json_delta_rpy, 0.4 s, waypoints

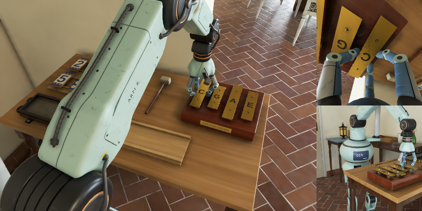R 579 154 77, 1 0 -100, -31 95 0, 39, tips 0 -32 147, 20 15 145, -21 15 145. Base. Camera -37 -237 693, 51 51 -69, 67 -74 -5

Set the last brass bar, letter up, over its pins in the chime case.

{"arm": {"position": {"x": 0.0, "y": 0.0, "z": -6.0}, "rotation": {"roll": -0.1, "pitch": -0.1, "yaw": -0.5}, "grip": 0.18, "thumb": {"thumb_x": 0.0, "thumb_y": 11.4, "thumb_z": -3.2}, "index": {"index_x": -3.1, "index_y": -6.8, "index_z": -2.0}, "middle": {"middle_x": 3.2, "middle_y": -6.7, "middle_z": -2.0}}, "base": {"forward": 0.6, "left": -0.3, "turn_left": 0.0}}
